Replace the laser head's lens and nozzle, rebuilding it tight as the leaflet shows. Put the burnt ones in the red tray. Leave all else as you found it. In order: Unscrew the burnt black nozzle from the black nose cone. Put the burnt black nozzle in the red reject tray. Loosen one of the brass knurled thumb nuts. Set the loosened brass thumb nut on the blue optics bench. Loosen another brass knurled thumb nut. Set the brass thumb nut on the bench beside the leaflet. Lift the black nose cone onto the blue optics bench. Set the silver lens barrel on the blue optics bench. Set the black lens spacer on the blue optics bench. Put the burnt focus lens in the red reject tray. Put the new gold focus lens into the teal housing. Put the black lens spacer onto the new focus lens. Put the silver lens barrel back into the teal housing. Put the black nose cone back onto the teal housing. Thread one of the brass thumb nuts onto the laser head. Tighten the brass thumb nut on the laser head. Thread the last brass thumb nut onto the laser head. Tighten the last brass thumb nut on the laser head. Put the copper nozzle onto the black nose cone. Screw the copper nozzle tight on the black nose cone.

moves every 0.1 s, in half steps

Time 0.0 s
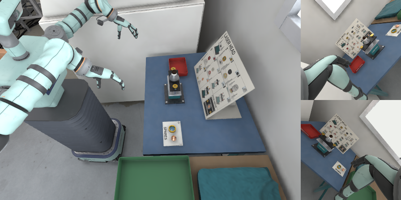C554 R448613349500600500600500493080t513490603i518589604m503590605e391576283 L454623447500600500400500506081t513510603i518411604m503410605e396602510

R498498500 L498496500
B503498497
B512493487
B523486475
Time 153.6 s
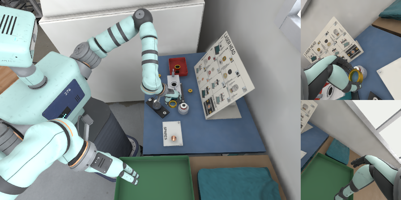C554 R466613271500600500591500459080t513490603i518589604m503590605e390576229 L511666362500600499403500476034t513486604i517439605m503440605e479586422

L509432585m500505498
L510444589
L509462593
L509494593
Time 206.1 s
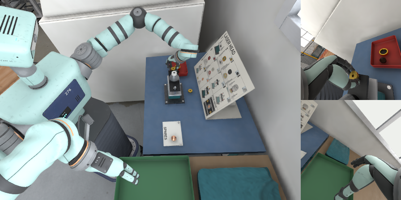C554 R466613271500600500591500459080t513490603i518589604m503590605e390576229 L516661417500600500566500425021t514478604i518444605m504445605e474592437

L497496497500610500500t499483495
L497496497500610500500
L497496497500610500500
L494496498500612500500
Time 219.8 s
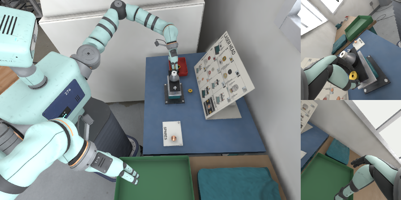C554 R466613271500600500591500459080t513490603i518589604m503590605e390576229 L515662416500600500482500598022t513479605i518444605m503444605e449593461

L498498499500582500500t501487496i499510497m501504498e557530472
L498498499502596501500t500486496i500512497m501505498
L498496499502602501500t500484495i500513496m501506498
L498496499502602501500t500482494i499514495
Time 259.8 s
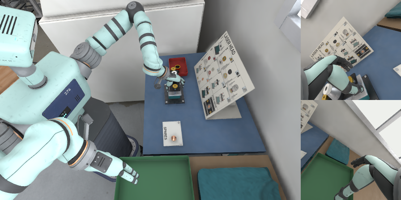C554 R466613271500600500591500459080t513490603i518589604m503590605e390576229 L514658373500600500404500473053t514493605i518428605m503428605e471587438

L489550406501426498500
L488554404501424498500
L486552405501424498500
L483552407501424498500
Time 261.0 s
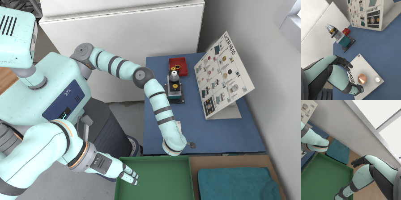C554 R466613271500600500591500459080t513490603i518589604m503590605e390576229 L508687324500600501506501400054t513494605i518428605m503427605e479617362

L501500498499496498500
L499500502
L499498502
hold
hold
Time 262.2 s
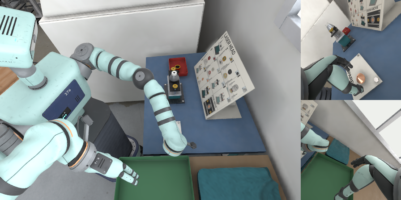C554 R466613271500600500591500459080t513490603i518589604m503590605e390576229 L508688324500600501507501400054t513494605i518428605m503427605e478618361

L499504504500502500500t500497500i500504500m501503500
L501510504t500495500i500506500m501505500
L503516505500502500500
L501520504t500495500i500505500m500505500
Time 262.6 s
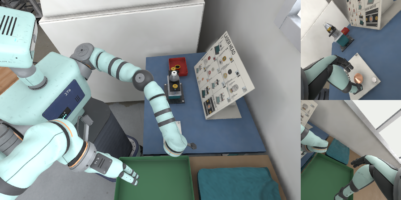C554 R466613271500600500591500459080t513490603i518589604m503590605e390576229 L509691324500600501506501400045t513490605i518433605m504432605e478620360

L499520504498502499500t500496500i500505500m500504500
L499516504t500496500i500505500m500505500
L499512504t500496500i500504500m500504500
L498506501t500496500i500504500m500504500
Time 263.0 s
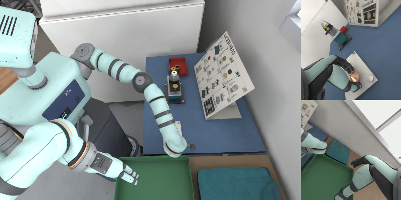C554 R466613271500600500591500459080t513490603i518589604m503590605e390576229 L509695324500600500505500400034t513485605i518439605m504437605e477623360

L498502501t499496500i500504500m500504500
Lt499496500i500504500m500504500
L497496503500498500500t500495500i500504500m500504500
L497496503t500495500i500504500m500504500
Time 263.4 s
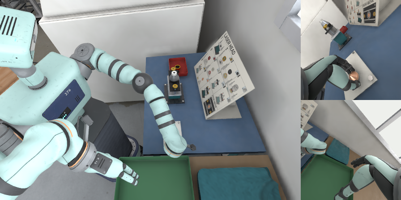C554 R466613271500600500591500459080t513490603i518589604m503590605e390576229 L509696324500600500506500400025t513481605i518443605m504442605e477623360

Lt500495500i500504500m500504500
Lt500500499i500499500m500504500
L499498502500498500500t500495499i500502499m499500500
L499496502t501488497i500507498m500502499
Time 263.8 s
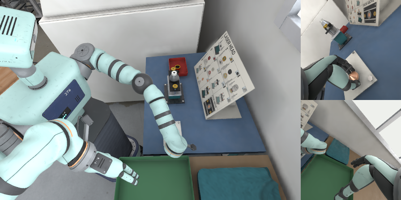C554 R466613271500600500591500459080t513490603i518589604m503590605e390576229 L509696324500600501507501400023t513480604i518444605m503444605e477624359

L497490503t502482495i499510497m500503498
L497482505500498500500i499510497m500505498
L498466508500488500500i499511497
L498450514500472500500
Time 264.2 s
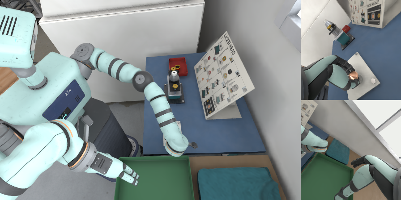C554 R466613271500600500591500459080t513490603i518589604m503590605e390576229 L509691325500600501514501401021t513478604i517444605m503444605e478621360

L501442537498442499500t501485496
L502438563498416499500m501505498
L504438580499400502500e537486586
L504442586499396502500e536498607
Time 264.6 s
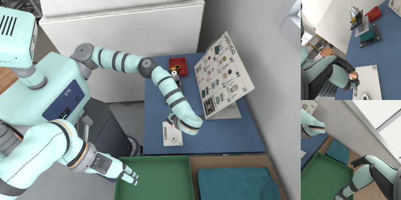C554 R466613271500600500591500459080t513490603i518589604m503590605e390576229 L510678338501600500571499429021t513478604i517445605m504444605e484615374

L506446588499394502500e528506623
L504446586499394502500e516516630
L502444585501394502500e500526634
L504444586501394502500
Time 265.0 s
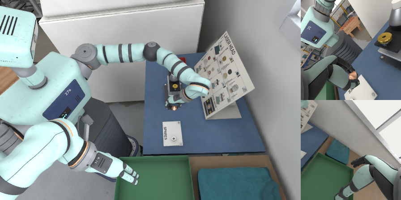C554 R466613271500600500591500459080t513490603i518589604m503590605e390576229 L512666356501600500600499501021t513478604i517445605m504444605e488618404

L504446586499394502500
L504446586499394502500
L504446586499396502500
L502446585499394502500
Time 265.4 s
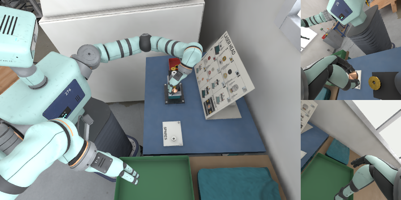C554 R466613271500600500591500459080t513490603i518589604m503590605e390576229 L513654375501600501569499572021t513478604i517445605m504444605e479624432

L503446583499394502500e435522599
L505450582498396501500
L504464580498402499500
L504480573500410500500e434516561
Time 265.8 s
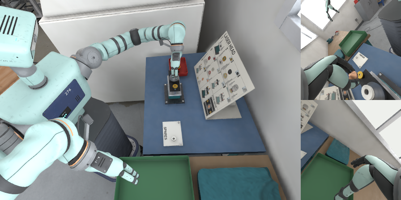C554 R466613271500600500591500459080t513490603i518589604m503590605e390576229 L515646393501600500499500600021t513478604i517445605m504444605e463628453

L502494554499432502500e450516541
L501504535499454502500e467514524
L499506518502472501500
L497504510502484501500
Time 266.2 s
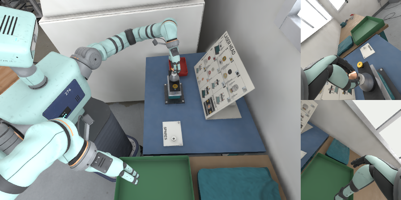C554 R466613271500600500591500459080t513490603i518589604m503590605e390576229 L515647400500600500468500595021t513478604i517445605m504444605e455631460

L497500503502492501500
hold
L496498499
hold
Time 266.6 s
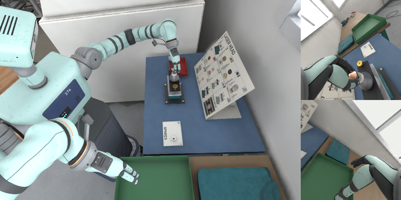C554 R466613271500600500591500459080t513490603i518589604m503590605e390576229 L515647400500600501465499594021t513478604i517445605m504444605e454631460

hold
L498496499
hold
L494498498
L493502496
hold
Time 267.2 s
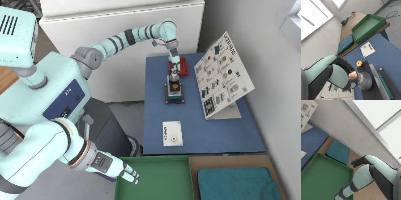C554 R466613271500600500591500459080t513490603i518589604m503590605e390576229 L515648400500600501466499594021t513478604i517445605m504444605e454632460

L496498499
hold
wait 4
L495496495
hold
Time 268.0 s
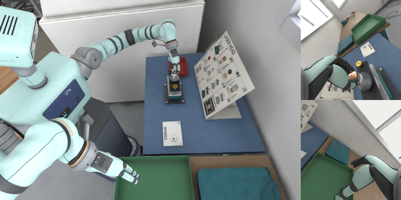C554 R466613271500600500591500459080t513490603i518589604m503590605e390576229 L515648400500600501466499594021t513478604i517445605m504444605e454632460

hold
hold
L498500499
L498504499
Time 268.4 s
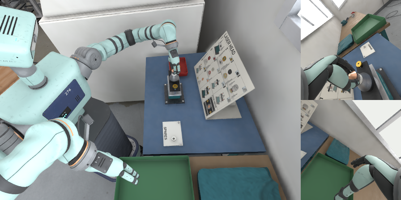C554 R466613271500600500591500459080t513490603i518589604m503590605e390576229 L515649399500600501466499594021t513478604i517445605m504444605e454632460

L498504499
L498502499
L496500499
L497500497
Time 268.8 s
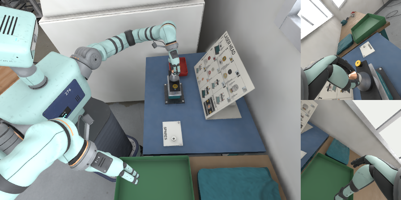C554 R466613271500600500591500459080t513490603i518589604m503590605e390576229 L515650400500600501466499594021t512479604i517445605m504444604e454633460

hold
hold
L496496499498512499500
L496496499498526499500
L498496499500544500500
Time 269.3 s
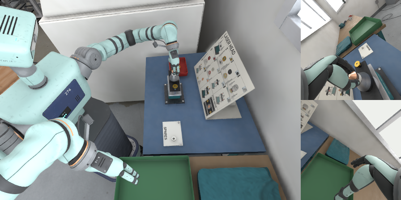C554 R466613271500600500591500459080t513490603i518589604m503590605e390576229 L515650399500600500475500597021t513479604i517446605m504444604e454632460

L496498499502564499500t500485496i500508498m500504499
L496498499502584499500t500483495i500509497e548464467
L498498499500600500500
L499498498500608500500
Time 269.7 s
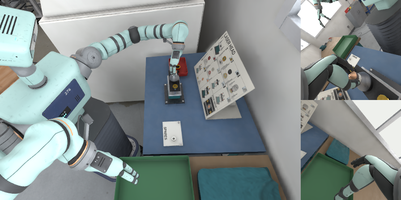C554 R466613272500600500591500459080t513490603i518589604m503590605e390576229 L515650400500600500535500594021t513479604i518446605m503445604e464624453

L499496498500610500500
L499496498502610501500
L499496498502610501500
L499496496502608501500
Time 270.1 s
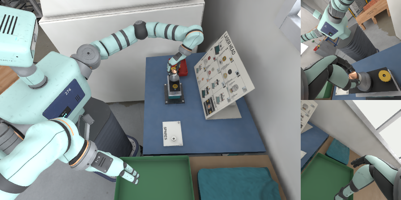C554 R466613271500600500591500459080t513490603i518589604m503590605e390576229 L515650400500600500593500537021t514478604i518446605m503445605e475610441

L497496495501608498500e528422441
L497496495501610498500t497484495e519416445
L497496497502610499500
L497496495502610499500
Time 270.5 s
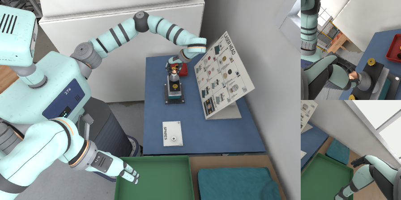C554 R466613271500600500591500459080t513490603i518589604m503590605e390576229 L516650400500600499590499457021t514478604i518445605m503444605e478594431

L497496495502610499500
L497496495502612499500
L495496495502612499500
L495496497502610501500
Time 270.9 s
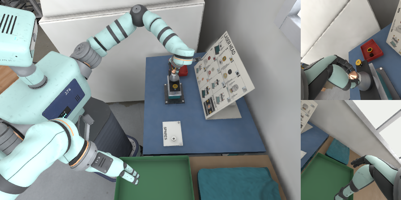C554 R466613271500600500591500459080t513490603i518589604m503590605e390576229 L516650400500600500528500404021t514478604i518445605m503444605e476587431

L495496497500610500500t497485496m501506498
L495496497500610500500
L495496497501610498500
L495496497501610498500
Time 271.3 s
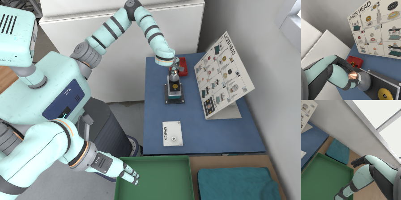C554 R466613271500600500591500459080t513490603i518589604m503590605e390576229 L516650400500600501448500414021t512478604i518445605m504443605e468585441

L494496498498610499500
L494496498498610499500
L494496498498610499500
L494496500498610499500
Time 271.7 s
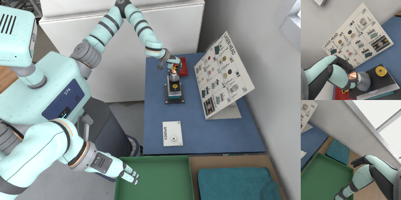C554 R466613271500600500591500459080t513490603i518589604m503590605e390576229 L516650399500600501402500480021t512478604i518445605m504443605e454588457

L494496500498602499500
L496496499499564498500t501486496
hold
L498496499498504499500
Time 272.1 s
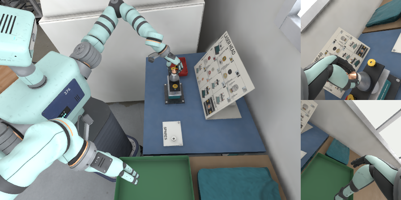C554 R466613271500600500591500459080t513490603i518589604m503590605e390576229 L515650399501600501404500529021t512478604i518445605m504443605e446590462

hold
Lt500490497i499506498m500505498
Lt500493499i499505499m500504499
Lt500497500i500502500m500501500
L498496499500498500500t501500500i500499500m500499500
L496496499500494500500t500501500m500499500
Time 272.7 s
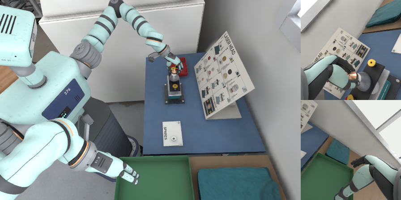C554 R466613271500600500591500459080t513490603i518589604m503590605e390576229 L515650399500600500404500528023t512479605i518444605m504443605e446590462

L496496499500488500500t500501500i500498500m500498500
L498498499500460500500t500502500i500498500m500498500
L498498501500430500500t500505500i500495500m500495500
L498496499500408500500i500495500
